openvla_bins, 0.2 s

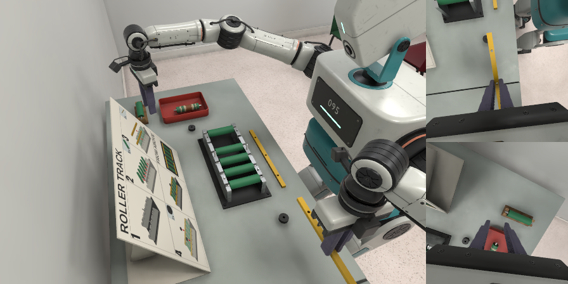R -228 -128 1012, 0 69 73, -53 -62 58, 41. L 249 219 589, 3 72 70, 96 -22 18, 12. Base. Camera 1495, -3 -72 -70

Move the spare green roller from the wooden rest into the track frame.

118 122 134 135 57 76 81 128 128 128 128 128 128 0 128 128 128
